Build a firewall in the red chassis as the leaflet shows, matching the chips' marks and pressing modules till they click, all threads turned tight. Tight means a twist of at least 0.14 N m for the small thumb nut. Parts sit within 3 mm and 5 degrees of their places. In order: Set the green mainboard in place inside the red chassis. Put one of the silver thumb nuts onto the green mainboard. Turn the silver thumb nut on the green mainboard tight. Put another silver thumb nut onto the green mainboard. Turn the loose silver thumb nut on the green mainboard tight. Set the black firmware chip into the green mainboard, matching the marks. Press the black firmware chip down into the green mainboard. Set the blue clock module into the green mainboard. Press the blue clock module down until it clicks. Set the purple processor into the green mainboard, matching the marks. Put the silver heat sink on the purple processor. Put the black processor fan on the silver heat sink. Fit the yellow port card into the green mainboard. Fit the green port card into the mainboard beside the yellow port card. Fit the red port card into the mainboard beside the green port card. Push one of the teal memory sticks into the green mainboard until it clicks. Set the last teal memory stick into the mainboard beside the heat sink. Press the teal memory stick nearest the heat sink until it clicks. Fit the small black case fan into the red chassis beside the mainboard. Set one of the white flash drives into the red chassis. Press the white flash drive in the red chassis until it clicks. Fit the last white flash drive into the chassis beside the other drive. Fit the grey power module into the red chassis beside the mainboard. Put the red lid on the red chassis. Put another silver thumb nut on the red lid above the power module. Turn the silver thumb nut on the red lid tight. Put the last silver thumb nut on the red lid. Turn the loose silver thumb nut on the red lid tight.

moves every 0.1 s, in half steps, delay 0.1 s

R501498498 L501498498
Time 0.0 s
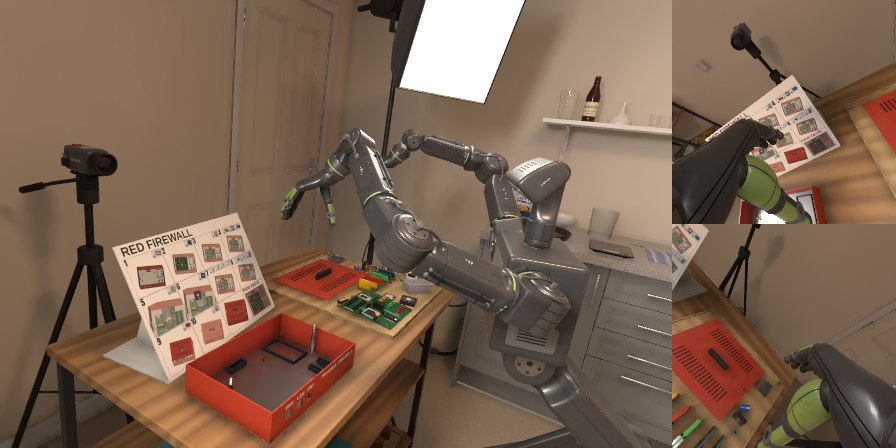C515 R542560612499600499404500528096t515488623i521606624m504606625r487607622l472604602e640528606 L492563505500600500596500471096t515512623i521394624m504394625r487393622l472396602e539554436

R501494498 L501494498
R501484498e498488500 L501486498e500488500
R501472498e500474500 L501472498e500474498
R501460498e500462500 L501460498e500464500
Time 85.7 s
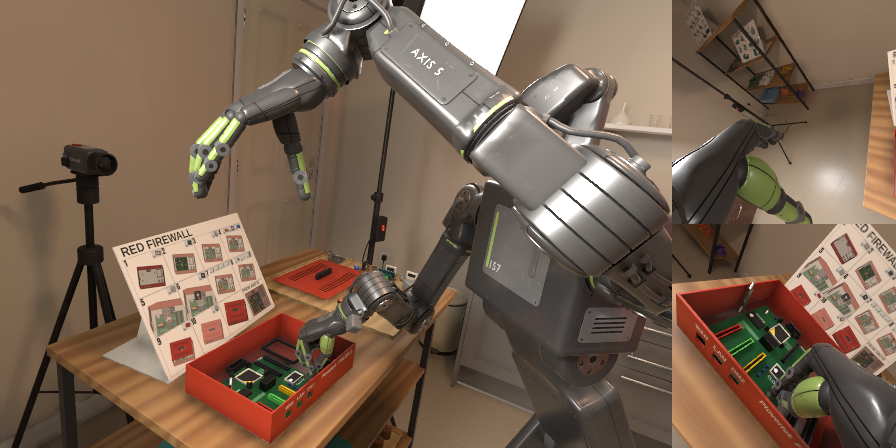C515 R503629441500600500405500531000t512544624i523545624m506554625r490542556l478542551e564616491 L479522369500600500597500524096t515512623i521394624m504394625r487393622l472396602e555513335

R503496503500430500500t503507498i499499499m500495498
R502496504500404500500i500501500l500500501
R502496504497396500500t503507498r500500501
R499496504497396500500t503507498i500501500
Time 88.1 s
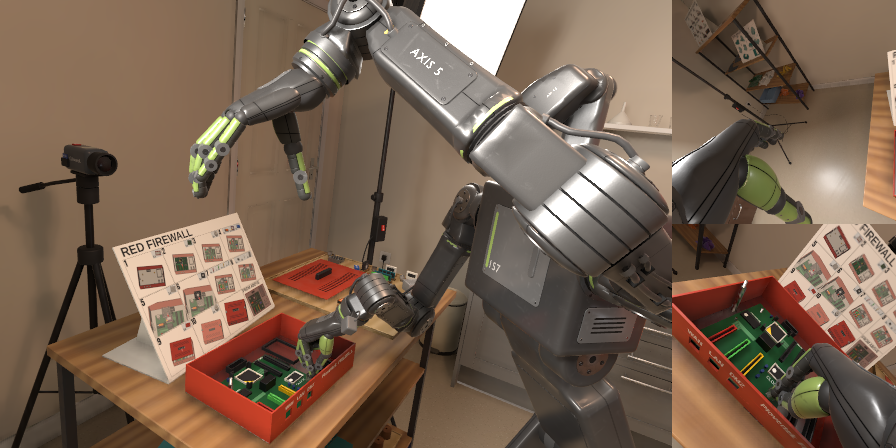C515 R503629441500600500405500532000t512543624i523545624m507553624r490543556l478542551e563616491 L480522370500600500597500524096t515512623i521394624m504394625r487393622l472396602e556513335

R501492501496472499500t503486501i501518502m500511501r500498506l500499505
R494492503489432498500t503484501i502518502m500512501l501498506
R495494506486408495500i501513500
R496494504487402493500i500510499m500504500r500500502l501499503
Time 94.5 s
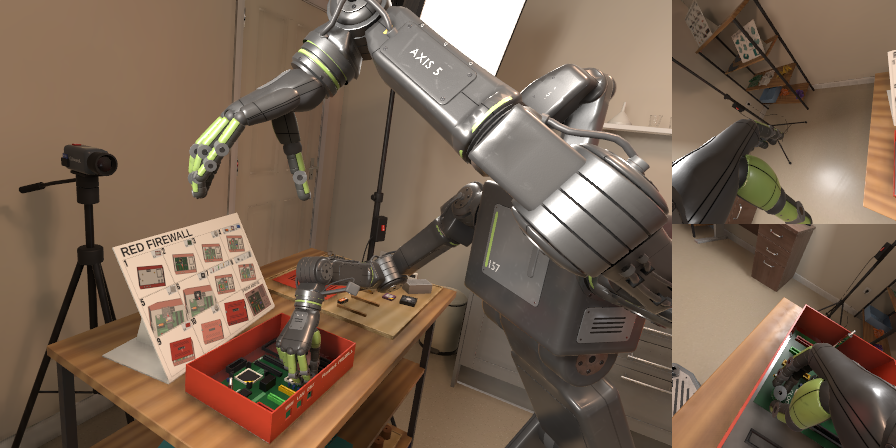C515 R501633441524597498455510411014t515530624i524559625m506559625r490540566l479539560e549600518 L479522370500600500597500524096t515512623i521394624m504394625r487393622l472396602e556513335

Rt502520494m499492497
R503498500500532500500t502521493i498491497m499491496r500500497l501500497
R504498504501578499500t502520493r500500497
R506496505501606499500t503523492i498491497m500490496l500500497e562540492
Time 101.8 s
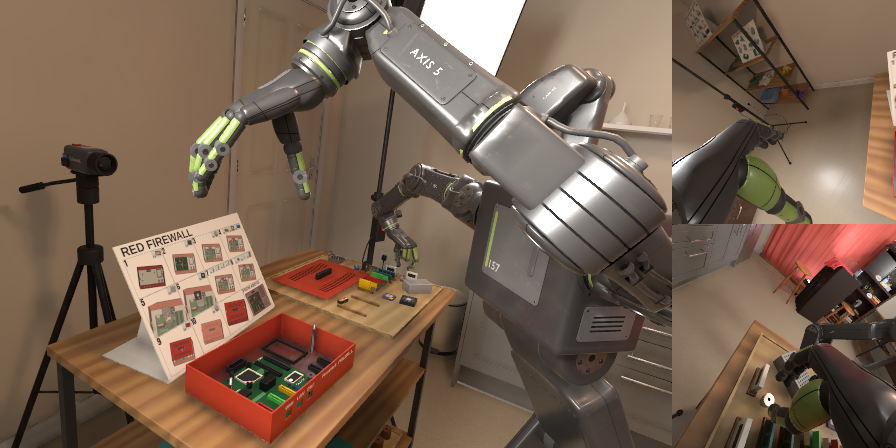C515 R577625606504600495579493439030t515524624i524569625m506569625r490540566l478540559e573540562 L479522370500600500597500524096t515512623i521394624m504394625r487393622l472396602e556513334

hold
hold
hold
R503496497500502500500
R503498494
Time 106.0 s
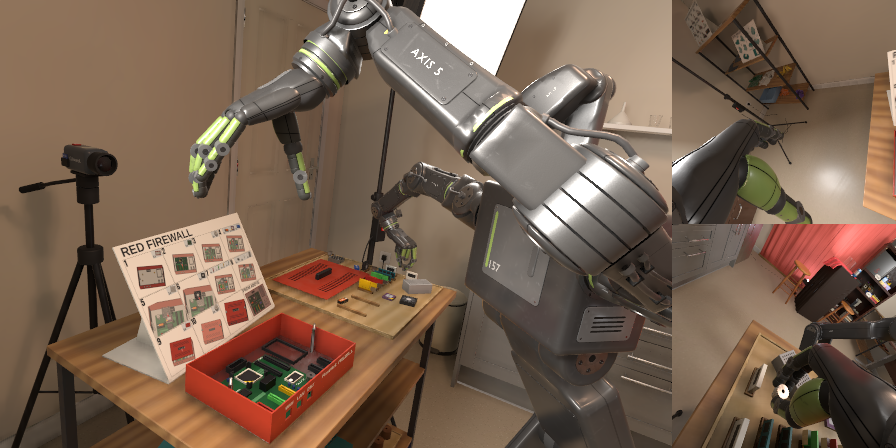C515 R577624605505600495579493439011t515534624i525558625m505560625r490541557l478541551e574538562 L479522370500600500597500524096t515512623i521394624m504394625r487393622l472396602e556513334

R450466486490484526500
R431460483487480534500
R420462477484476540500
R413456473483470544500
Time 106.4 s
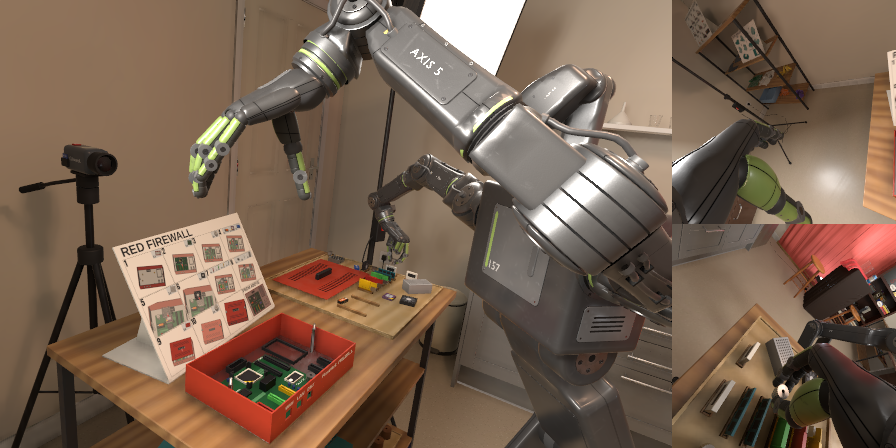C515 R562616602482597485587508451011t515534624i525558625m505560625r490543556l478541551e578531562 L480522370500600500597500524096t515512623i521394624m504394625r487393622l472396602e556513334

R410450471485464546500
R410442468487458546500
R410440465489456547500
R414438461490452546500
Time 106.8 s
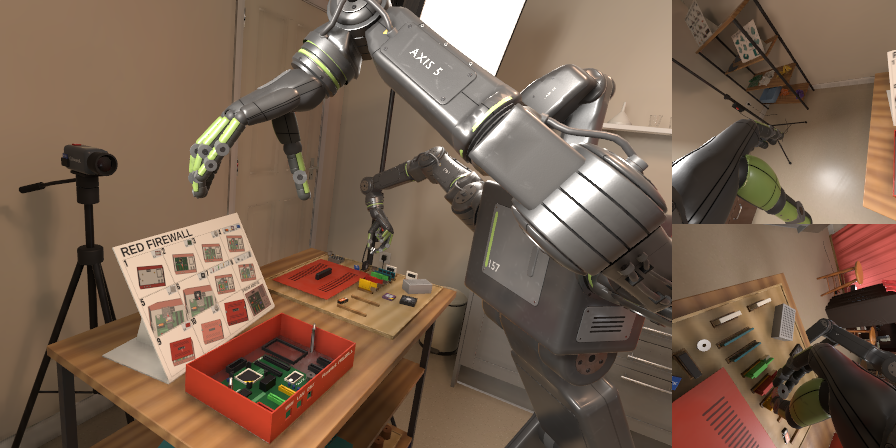C515 R540604595458585467591535476011t515534624i525558625m505560625r490543556l478541551e582525561 L479522370500600500597500524096t515512623i521394624m504394625r487393622l472396602e556513334

R416438458493450546500
R419440455496448543500
R425444452499444543500
R429450447501442540500
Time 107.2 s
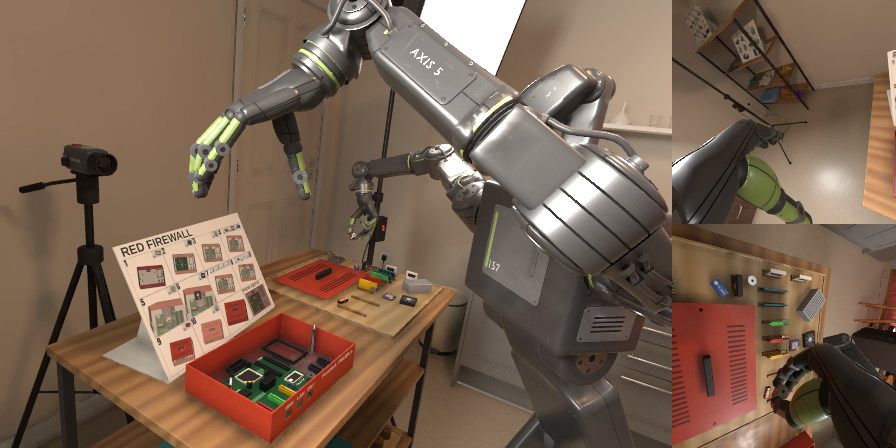C515 R522591584451568445577563510011t515534624i525558625m505560625r490543556l478541551e585523561 L479522370500600500597500524096t515512623i521394624m504394625r487393622l472396602e556513334

R433456446503442538500e500514503
R434464442506440535500
R434472439508440535500
R435484434510440534500i497490496
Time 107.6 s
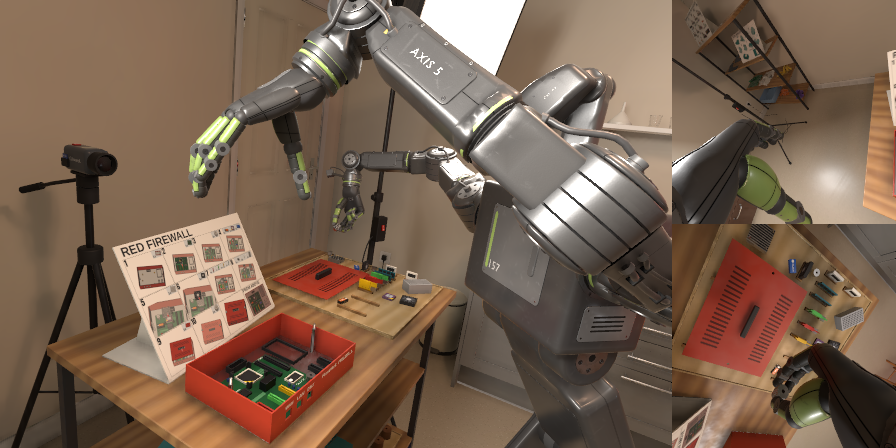C515 R508583571463559429546578541011t515534624i525558625m505560625r490543556l478541551e583526562 L479522370500600500597500524096t515512623i521394624m504394625r487393622l472396602e556513334

R435492429512440531500
R432498423514438529500
R429504418515438528500
R429510409517440526500t501516495i498492497m501491496
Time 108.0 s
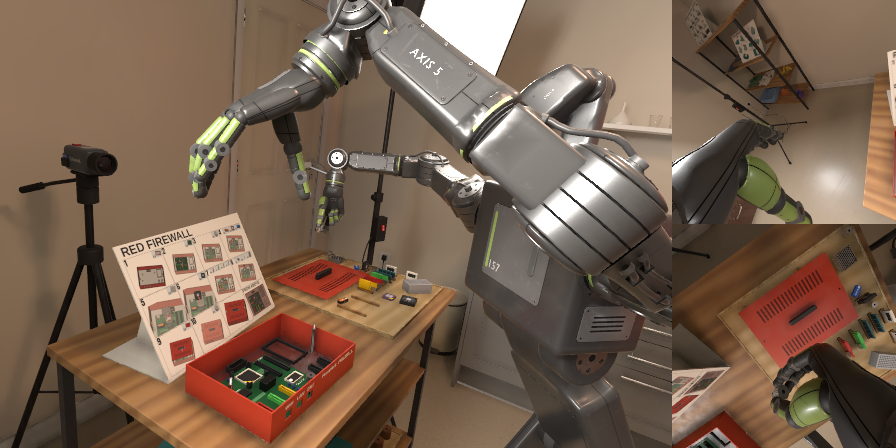C515 R493583555486562422504579562011t515533624i523558625m505560625r490543556l478541551e576533562 L479522370500600500597500524096t515512623i521394624m504394625r487393622l472396602e556513334

R427512402517440526500t500513496i499493498m501493497
R431512398518442525500t500514496
R435512393518446525500i499493497
R440510392518450525500t501516495i498492497m500492497
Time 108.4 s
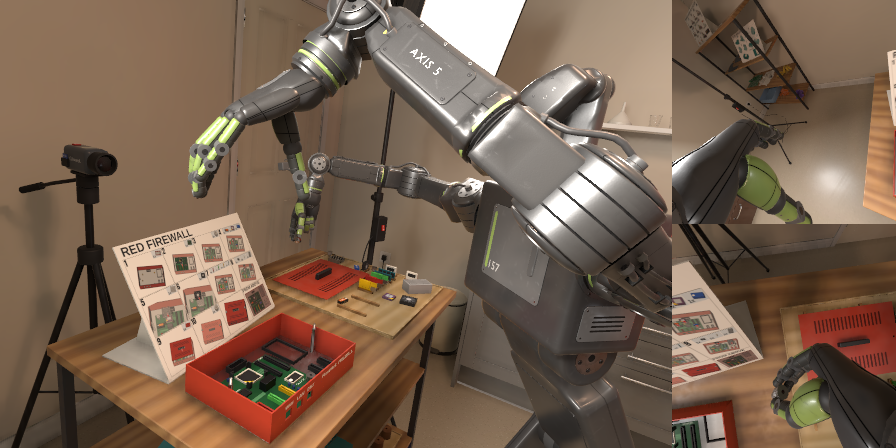C515 R479587534506571430462567564012t515533624i524558625m507560625r490543556l478541551e562544558 L479522370500600500597500524096t515512623i521394624m504394625r487393622l472396602e556513334

R444508390518450522500
R448506389518452522500t502517494
R452504384518452522500t502518494i498492497m499491496
R459500383519454523500t503519493i498491496m499490495e435526453
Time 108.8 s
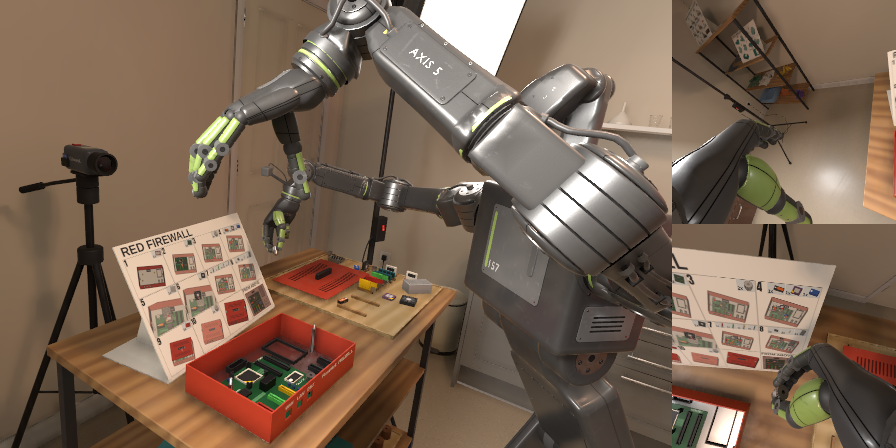C515 R467589510518582445430550551011t514533624i524559625m507560626r490543556l478541551e547554550 L479522370500600500597500524096t515512623i521394624m504394625r487393622l472396602e556513334

R465496380519456523500t503519493e437520450
R470494379519456523500e439518446
R476494376518456522500i498491497
R481490376516456523500
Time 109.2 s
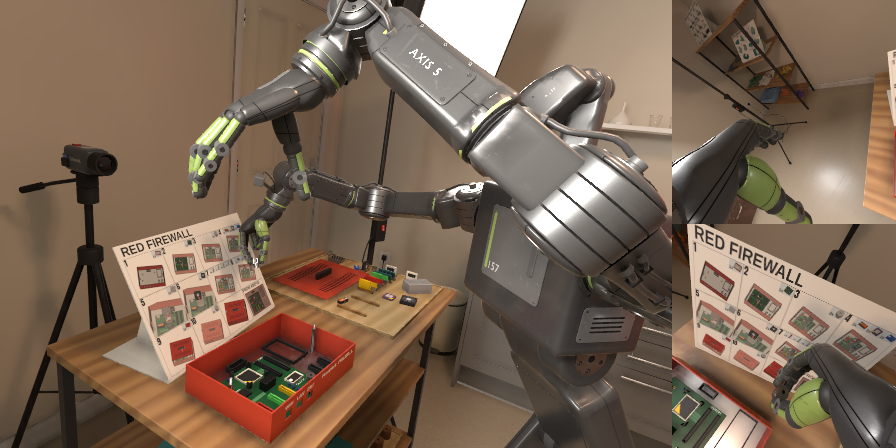C515 R459589485518591464409530530011t516533624i524559625m506560625r490543556l478541551e534557538 L479522370500600500597500524096t515512623i521394624m504394625r487393622l472396602e556513334

R487490376518456525500
R493488376518458525500
R500486374518458525500
R507486375517458526500e459500432
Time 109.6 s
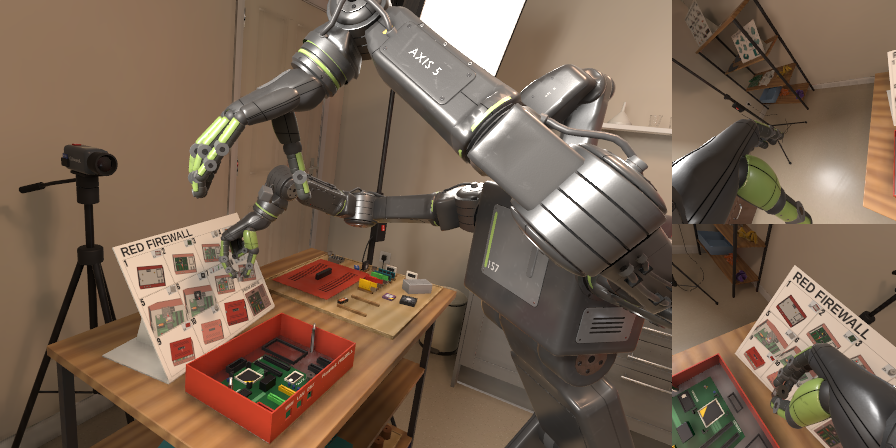C515 R457587458510598482401510501011t516533624i523559625m506560625r490543556l478541551e524560524 L479522370500600500597500524096t515512623i521394624m504394625r487393622l472396602e556513334

R514484376517458526500e465496435
R518486380517460526500e468498432
R517500390515464525500e475506436
R510546433509478517500e492524462
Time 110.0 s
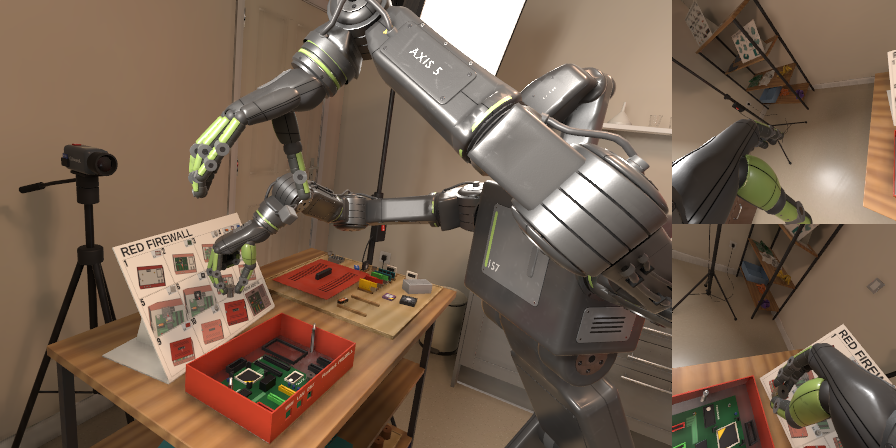C515 R459586433494600496404493471011t516533624i523559625m506560625r490543556l478541551e517560510 L479522370500600500597500524096t515512623i521394624m504394625r487393622l472396602e556513334

R505594477503492506500e510544493
R503618503e519554504
R503616506e520552502
R502604504
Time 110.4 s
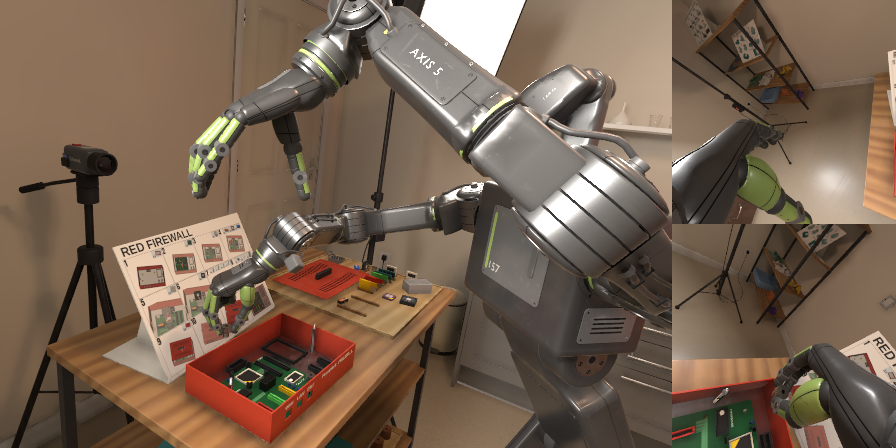C515 R459609430492600497406492468011t516533624i523559625m506560625r490543556l478541551e520569509 L479522370500600500597500524096t515512623i521394624m504394625r487393622l472396602e556513334

R503590500t500519494
R504574498
R503558500
R501532501
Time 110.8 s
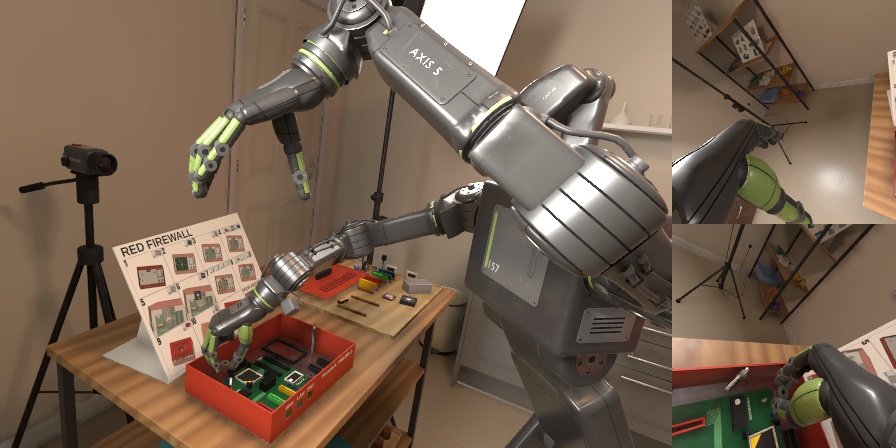C515 R459626430492600497406492468011t515533624i523559625m506560625r490543556l478541551e523577508 L479522370500600500597500524096t515512623i521394624m504394625r487393622l472396602e556513334

R503510503
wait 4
Rt502520493
R500496503
hold
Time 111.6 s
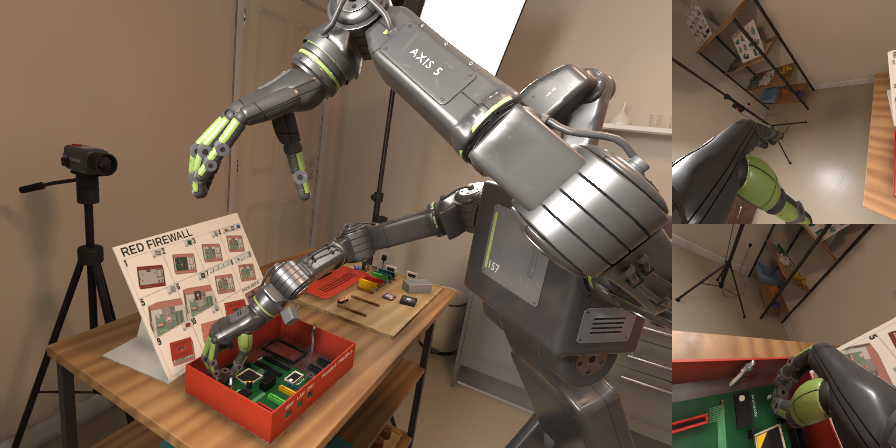C515 R459627431492600497406491468011t515533624i523559625m506560625r490543556l478541551e523578508 L479522370500600500597500524096t515512623i521394624m504394625r487393622l472396602e556513334

hold
hold
R501496496
R500496494
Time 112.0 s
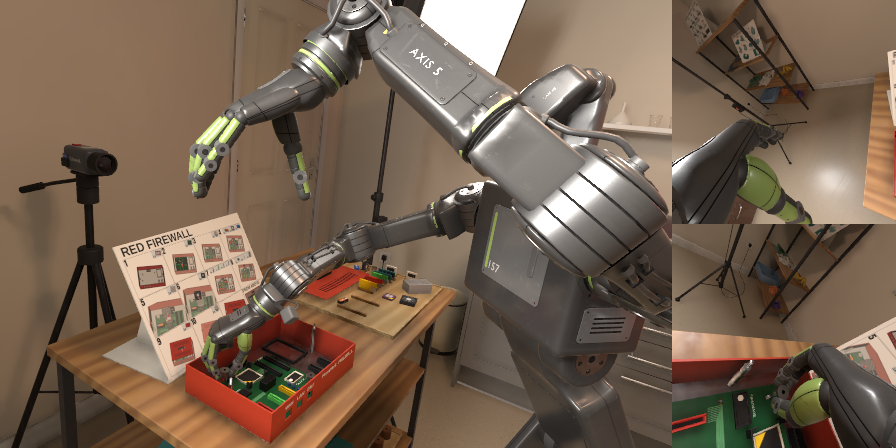C515 R459627431492600497406491468011t515533624i523559625m506560625r490543556l478541551e523578508 L479522370500600500597500524096t515512623i521394624m504394625r487393622l472396602e556513334

hold
R501498499
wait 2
R501502499501500499500
R501506499501500496500
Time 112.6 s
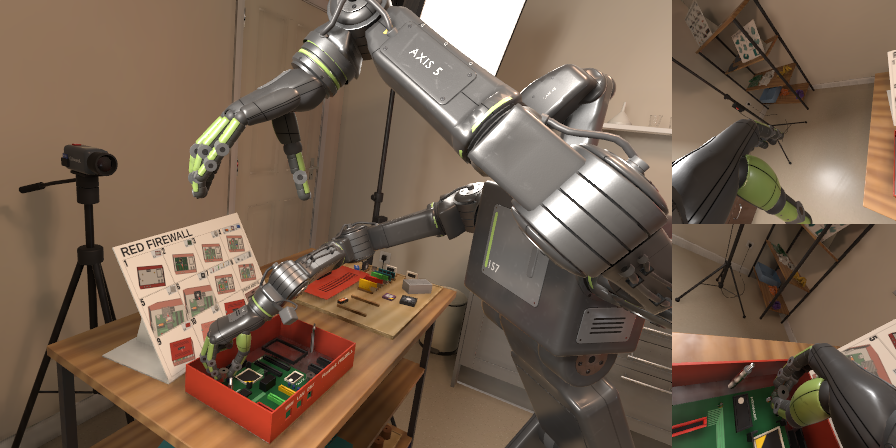C515 R458627430492600497406492468011t515533624i523559625m506560625r490543556l478541551e523578507 L479522370500600500597500524096t515512623i521394624m504394625r487393622l472396602e556513334

R501506499
R501504501
R501504501
R501504501
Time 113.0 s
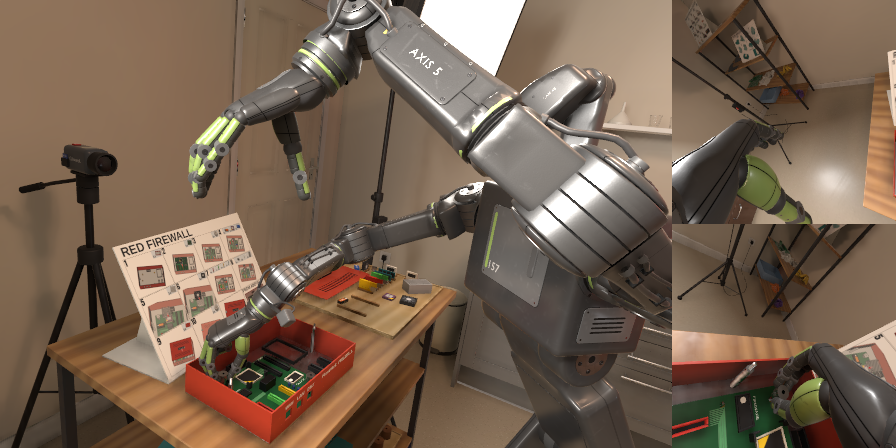C515 R458629430494600498405493468011t515533624i523559625m506560625r490543556l478541551e523578506 L479522370500600500597500524096t515512623i521394624m504394625r487393622l472396602e556513334

R503504500
R503504500
R503506500
hold
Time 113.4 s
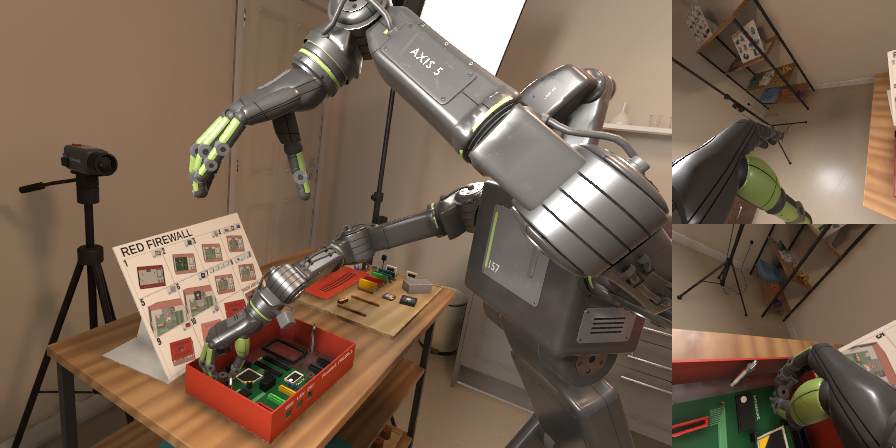C515 R458630430494600497405493468011t515533624i523559625m506560625r490543556l478541551e523579506 L480522370500600500597500524096t515512623i521394624m504394625r487393622l472396602e556513334

R504506501t503520493
hold
hold
R501506499501512499500
R501504499501524499500
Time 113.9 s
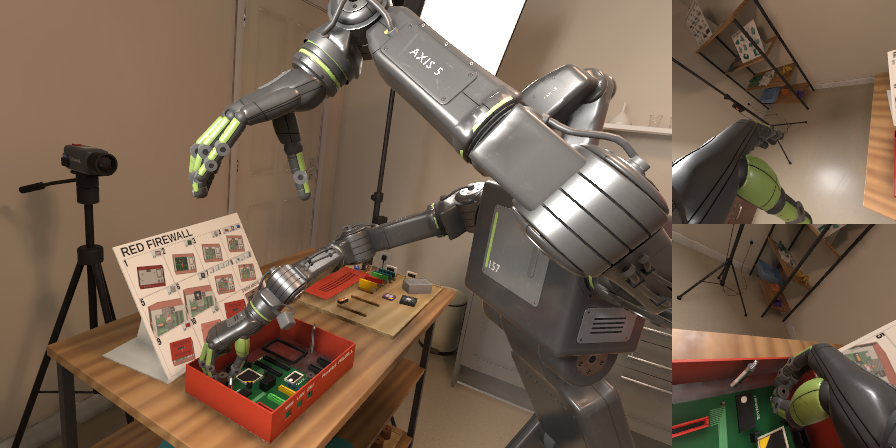C515 R458630430494600498405493469011t515533624i523559625m506560625r490543556l478541551e523579505 L480522370500600500597500524096t515512623i521394624m504394625r487393622l472396602e556513335

R501504501500528500500e496504477
R502504504500528500500
R503504506501530501500
R506504503503530500500
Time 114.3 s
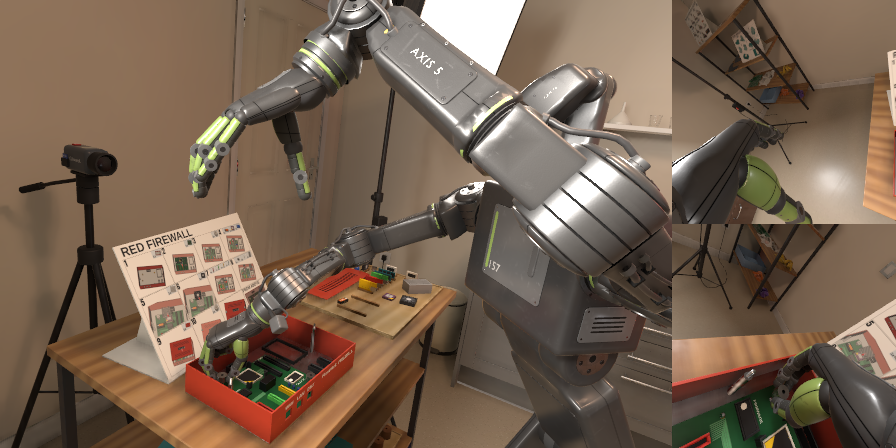C515 R458630430493600499401493489011t515533624i523559625m506560625r490543556l478541551e523580501 L480522370500600500597500524096t515512623i521394624m504394625r487393622l472396602e556513334

R507504501501528499500
R508504500500528500500
R507504498500528500500
R504504496501528499500
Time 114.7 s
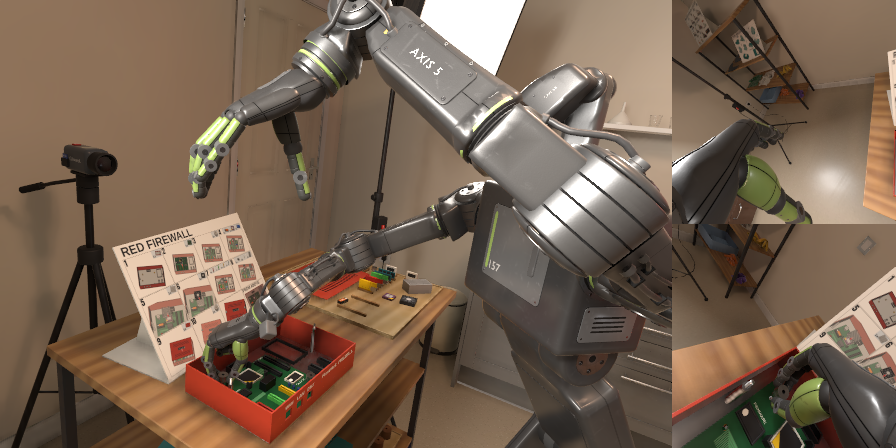C515 R459630430493600501401493510011t515533624i523559625m506560625r490543556l478541551e523582496 L480522370500600500597500524096t515512623i521394624m504394625r487393622l472396602e556513334

R498500496500528500500
R499496499500520500500
R501496501500482500500
R502496504500440500500e499486559
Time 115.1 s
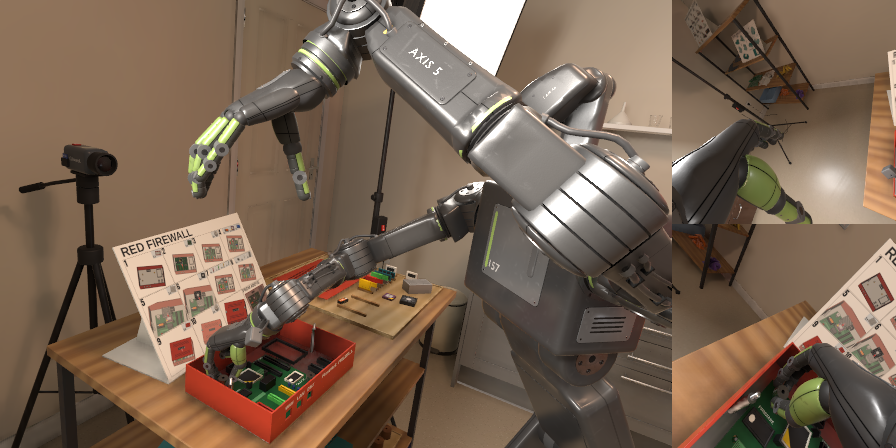C515 R458631429494600502403494524011t516533624i523559625m506560625r490543556l478541551e523583493 L479522369500600500597500524096t515512623i521394624m504394625r487393622l472396602e556512334

R502498504499420501500
R502498504499422501500
R500498503499450501500
hold
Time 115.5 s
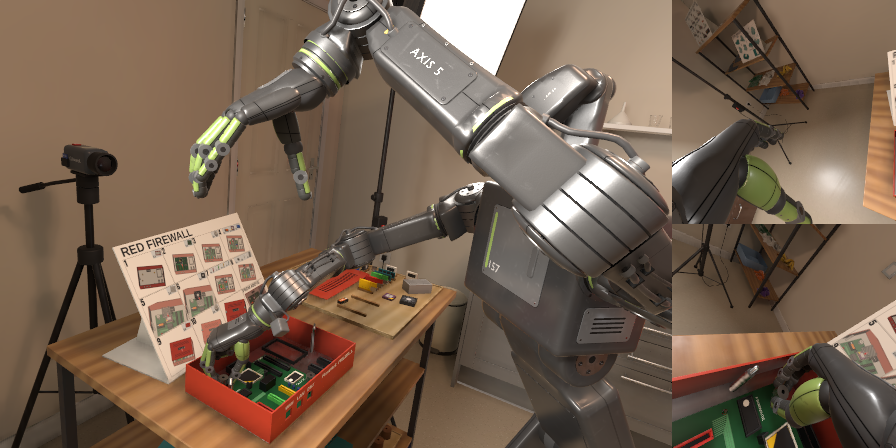C515 R458631430494600499404494472011t516533624i523559625m506560625r490543556l478541551e523579506 L480522370500600500597500524096t515512623i521394624m504394625r487393622l472396602e556513334

hold
hold
R501502501500500500500
R501504501500506500500
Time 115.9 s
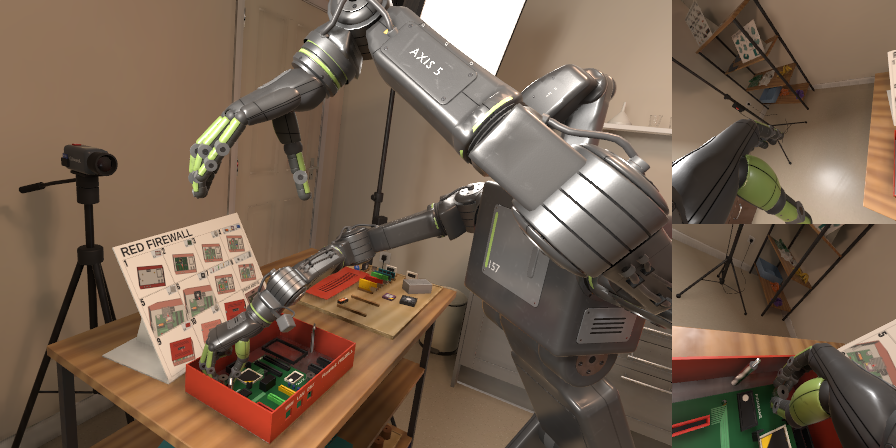C515 R458631430494600498405493468011t516533624i523559625m506560625r490543556l478541551e523579506 L480522370500600500597500524096t515512623i521394624m504394625r487393622l472396602e556513335

R501504499500538500500e496510469
R500502500500574500500
R500502500501592501500t501520492i499492497m499491496
R500502500501594501500
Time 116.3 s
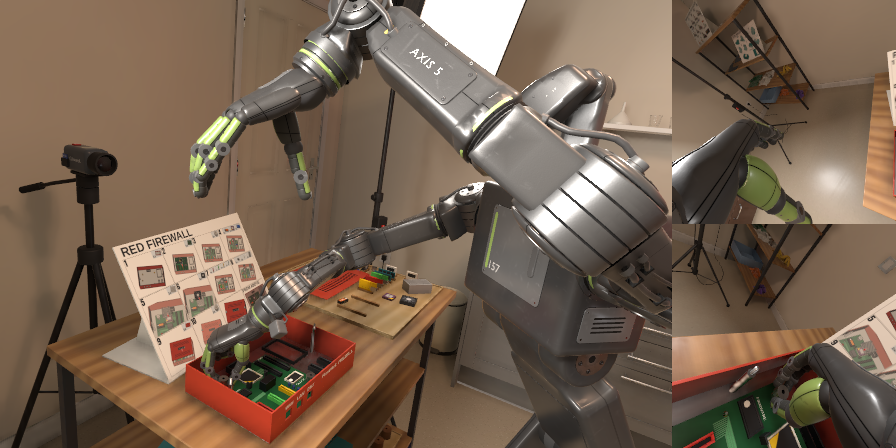C515 R458632430494600500400494504011t516533624i523559625m506559625r490543556l478541551e523583495 L480522370500600500597500524096t515512623i521394624m504394625r487393622l472396602e556513335

R500500500501596501500e496504393
R499500501501596501500
R499500501503592500500
R500500503503586500500
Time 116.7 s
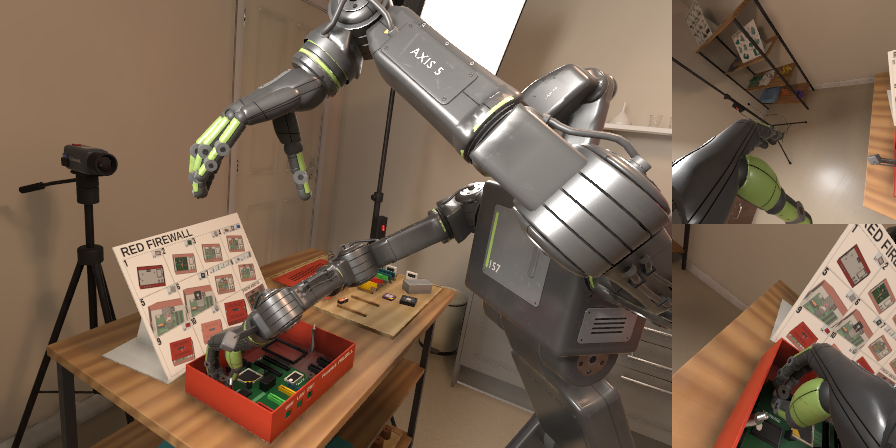C515 R458632430495600504426494567011t514533624i524558624m506560625r490543556l478541551e523582472 L480522369500600500597500524096t515512623i521394624m504394625r487393622l472396602e556513335

R503500503501558501500
R503500503501524501500
hold
hold
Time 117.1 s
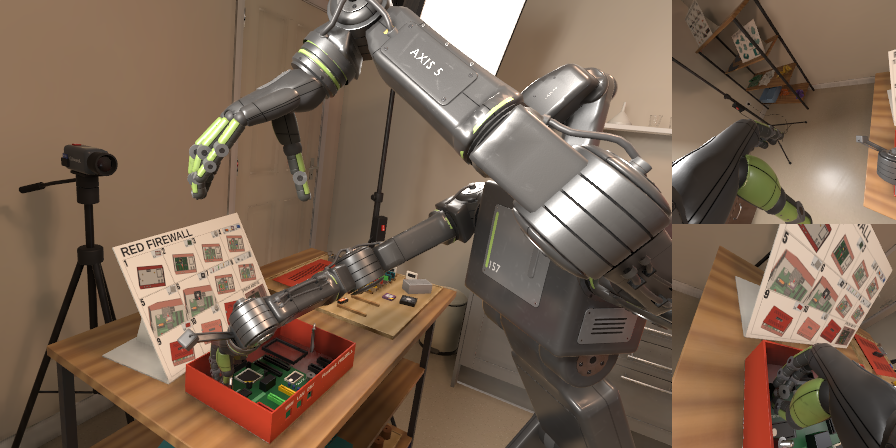C515 R458632430497600506452493588011t514534624i524558625m506560625r490543556l478541551e523579462 L479522369500600500597500524096t515512623i521394624m504394625r487393622l472396602e556513334

R504498504t503517495i499494499m500492497
R504496504t501507498i499497499m500496499
R504490504500498500500t500499500i500500499m500501500
R503484503t499497500i500502500m500503500
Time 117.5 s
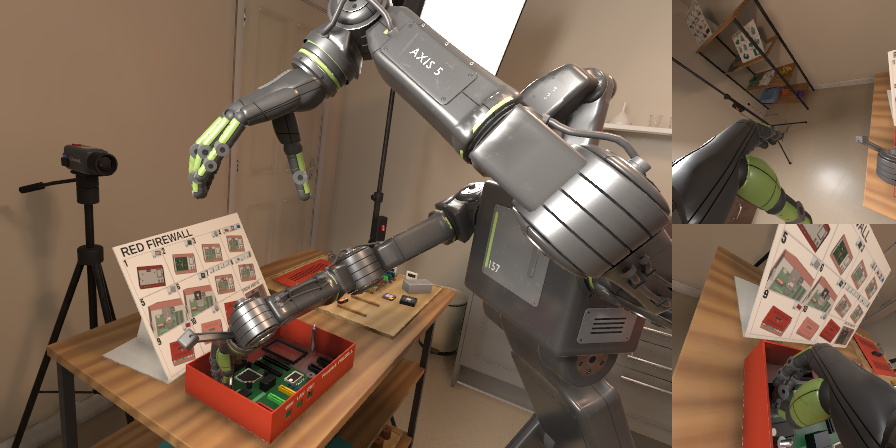C515 R458632430497600507452493587012t515533624i524559625m506560626r490543556l478541551e523579463 L479522369500600500597500524096t515512623i521394624m504394625r487393622l472396602e556513334

R504474501493498496500i500502500
R504470498487498493500
R504482498
Rt500499500i500502500m500501500r500498504l500500503
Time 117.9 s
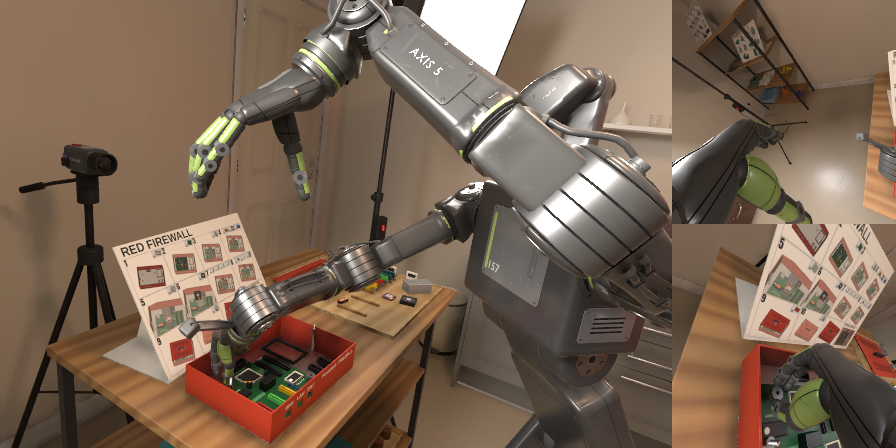C515 R459627429500600501451499587017t514530624i524561625m506563625r490543556l478541551e522579466 L480522370500600500597500524096t515512623i521394624m504394625r487393622l472396602e556513334

R503498500t501499500r500499504l500499503
Ri499502500r500498507l501498506
R501498501499494499500t501504501i499496501m501495500r500499507l501498507
R502500504497456500500e495512555
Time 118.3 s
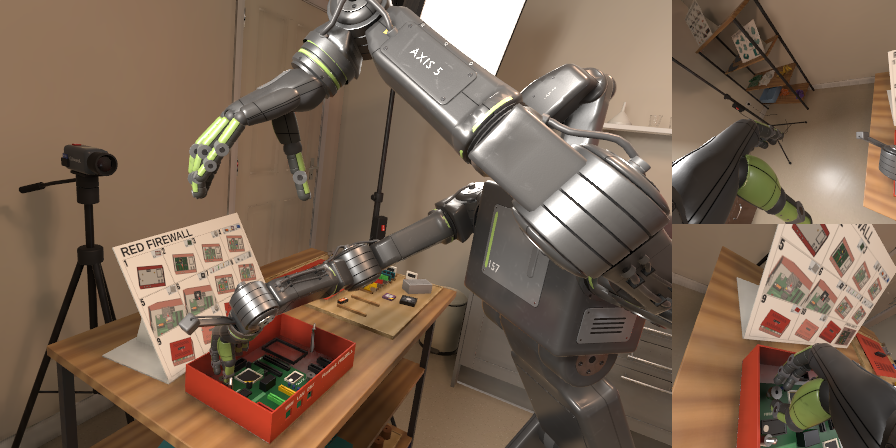C515 R459627429500600501450499587019t515530624i524563625m506564625r490541562l479540555e522579466 L479522369500600500597500524096t515512623i521394624m504394625r487393622l472396602e556513334

R503502506497416500500t500504500i500495500m500495500
R505504510497398500500t500506500i500493500m500494500
R504500507497394500500t500506500i500493500m500494500e503504615
R503498506497392500500t500505500i500493500m500495500e504490607
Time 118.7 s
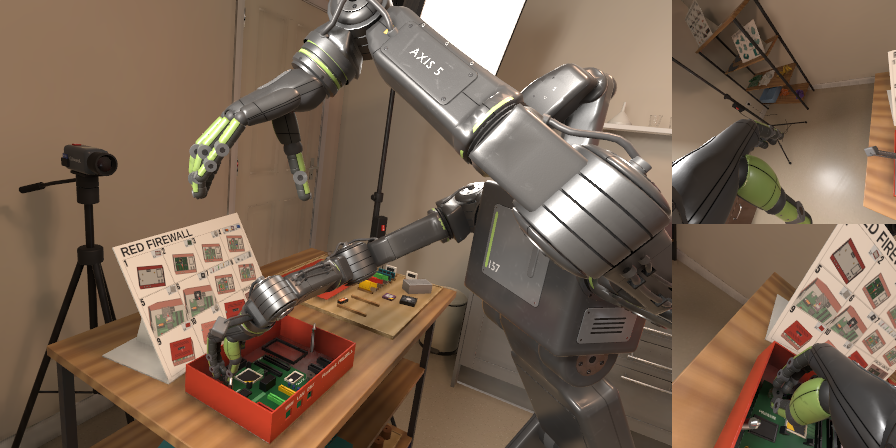C515 R459628430500600499410501543006t515536625i524556626m506556625r490540566l479539560e522582489 L480522370500600500597500524096t515512623i521394624m504394625r487393622l472396602e556513334

R503500503499392501500t500505500i500496499m500495500
R503500503499396501500t500502499i499495498m500499499
R503498503499398499500t500506498i499494498m500499499r500500499l500500499
R502498504499408499500t501509496i498493497m500498498r500500497l500500497e492462541
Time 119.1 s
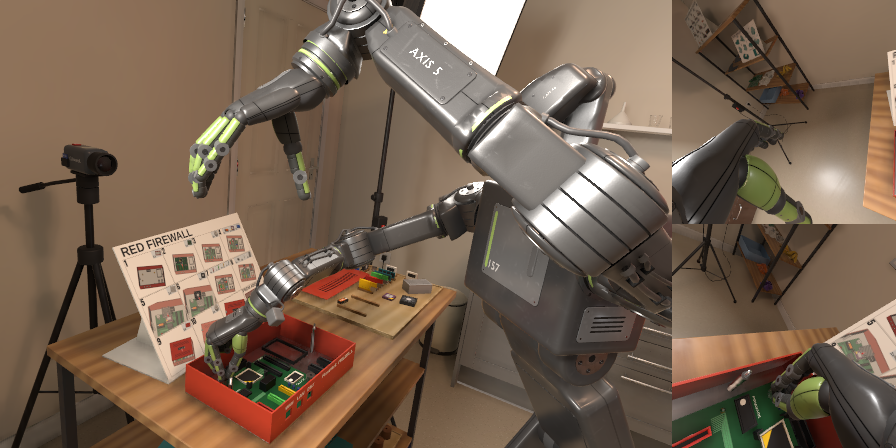C515 R459628430500600500406500466000t515540624i524552626m506551625r490540566l479539560e523578506 L479522370500600500597500524096t515512623i521394624m504394625r487393622l472396602e556513334

R500498506497418500500t501509496i498493497m499496498l501500497
R500498506497424500500t500504498i499496498m500499499r500500497
R499498507499426501500t501507497i498494497m500497498r500500497l501501497
R497498506499426501500m500497499
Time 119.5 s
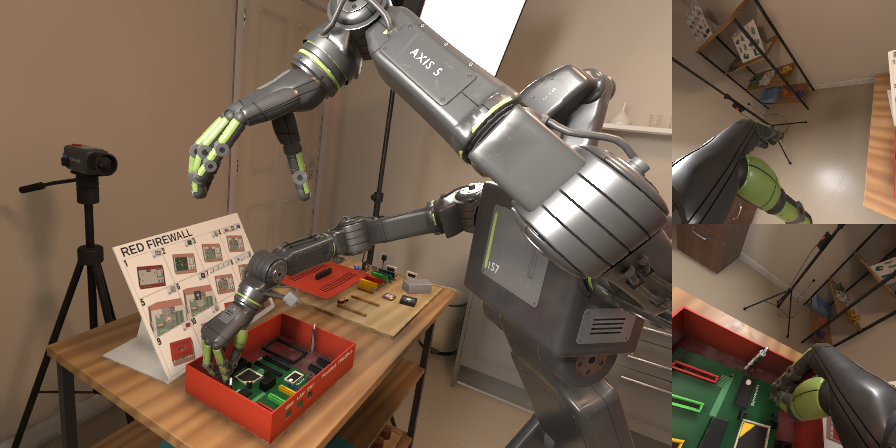C515 R459628430501600499443500418000t515542623i524550626m506551624r490540563l479539557e521573508 L480522369500600500597500524096t515512623i521394624m504394625r487393622l472396602e556513334

R497498506500426500500r500500497
R495498506500424500500r500500497l500500498
R495498506499422501500l500500498
R497502506499440501500r500501497l500500498
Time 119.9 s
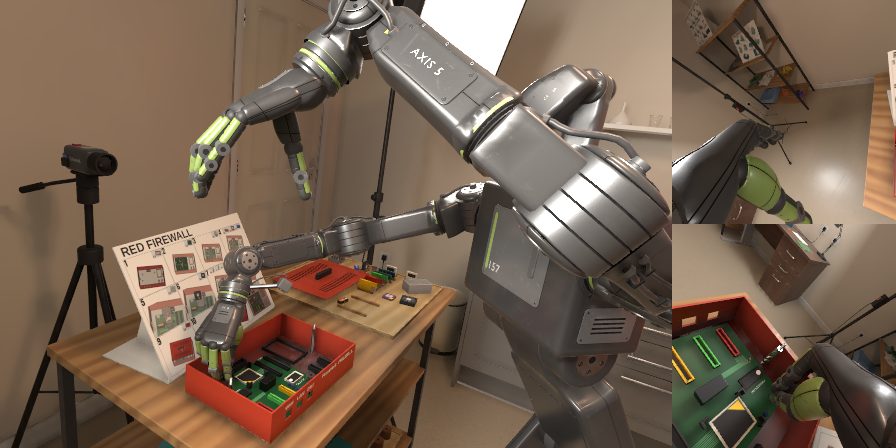C515 R459628430501600499496499400000t516543623i524551626m506551624r490540559l479540554e517571495 L480522369500600500597500524096t515512623i521394624m504394625r487393622l472396602e556513335

R499510504500470500500l500501498
R497514506501508501500
R499514507503546500500r499501499
R500514508503570500500l500501499e521520577
